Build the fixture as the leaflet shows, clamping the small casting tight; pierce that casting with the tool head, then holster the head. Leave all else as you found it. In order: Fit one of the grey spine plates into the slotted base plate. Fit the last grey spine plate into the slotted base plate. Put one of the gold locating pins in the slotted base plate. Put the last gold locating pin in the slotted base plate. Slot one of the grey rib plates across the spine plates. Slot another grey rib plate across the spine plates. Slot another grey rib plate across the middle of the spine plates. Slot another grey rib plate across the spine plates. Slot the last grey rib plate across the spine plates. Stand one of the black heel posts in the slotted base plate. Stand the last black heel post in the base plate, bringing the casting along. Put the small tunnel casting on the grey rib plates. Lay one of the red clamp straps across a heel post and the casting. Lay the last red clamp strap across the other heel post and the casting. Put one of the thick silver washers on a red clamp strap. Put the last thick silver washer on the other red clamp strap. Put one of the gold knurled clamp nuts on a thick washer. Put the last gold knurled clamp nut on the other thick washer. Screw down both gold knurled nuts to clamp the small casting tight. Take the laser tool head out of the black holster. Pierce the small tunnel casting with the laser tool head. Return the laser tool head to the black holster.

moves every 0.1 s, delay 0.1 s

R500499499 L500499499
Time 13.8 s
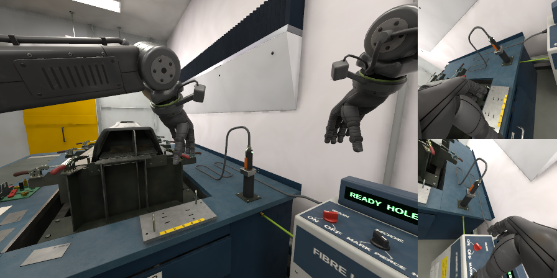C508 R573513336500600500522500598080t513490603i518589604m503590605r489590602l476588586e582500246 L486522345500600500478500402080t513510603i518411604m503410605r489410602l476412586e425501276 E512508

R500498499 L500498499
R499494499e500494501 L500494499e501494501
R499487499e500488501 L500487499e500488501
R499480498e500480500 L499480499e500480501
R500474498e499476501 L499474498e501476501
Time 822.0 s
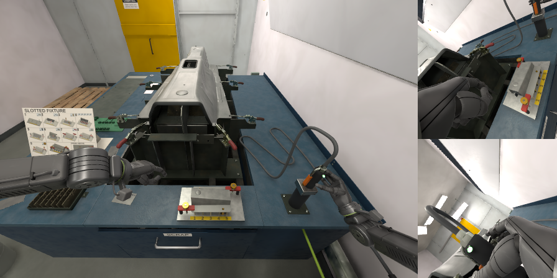C540 R606622340419474553557490582074t512495604i518580607m503584606r489584602l477581589e623585246 L455607323500600500449500414000t528434579i524408602m505466554r492468550l481469546e378545268 E500540

R504490461494516492500
R491481456490513488500
R478472454488509486500
R467466456486505485500
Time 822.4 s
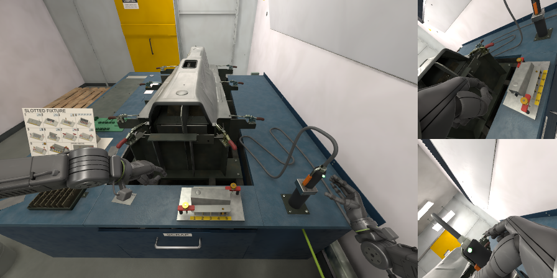C540 R608619327429487570571490570074t512495604i518580607m503584606r489584602l477581589e628566239 L455607324500600500449500414000t528434579i524408602m505466554r492468550l481469546e378545268 E500540

R462464461486502486500
R463467468488500488500
R470475476491499491500
R482485486
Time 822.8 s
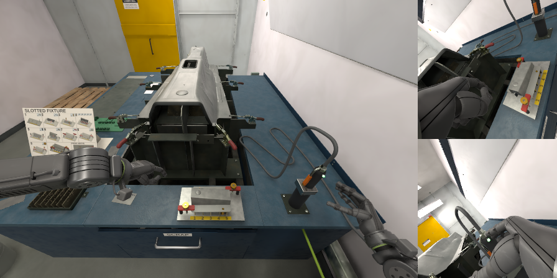C540 R596609315432510573572490568074t512495604i518580607m503584606r489584602l477581589e629543239 L455607324500600500449500414000t528434579i524408602m505466554r492468550l481469546e378545268 E500540

hold
hold
hold
hold
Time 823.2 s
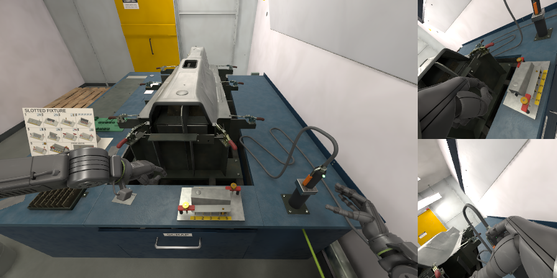C540 R593607313432514572571490569074t512495604i518580607m503584606r489584602l477581589e628541239 L455607324500600500449500414000t528434579i524408602m505466554r492468550l481469546e378545268 E500540

hold
hold
hold
hold
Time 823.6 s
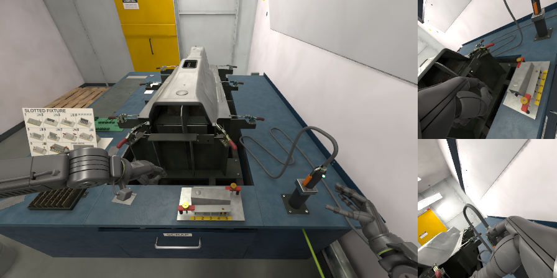C540 R593607313432514572571490570074t512495604i518580607m503584606r489584602l477581589e628541239 L455607324500600500449500414000t528434579i524408602m505466554r492468550l481469546e378545268 E500540

hold
hold
hold
hold
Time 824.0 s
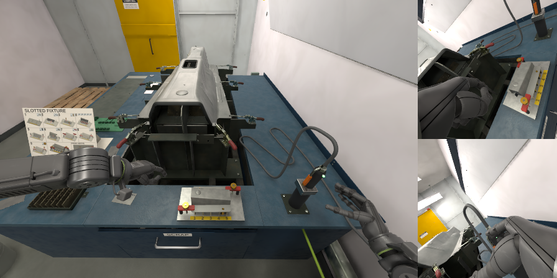C540 R593607313432514572571490570074t512495604i518580607m503584606r489584602l477581589e628541239 L455607324500600500449500414000t528434579i524408602m505466554r492468550l481469546e378545268 E500540

done
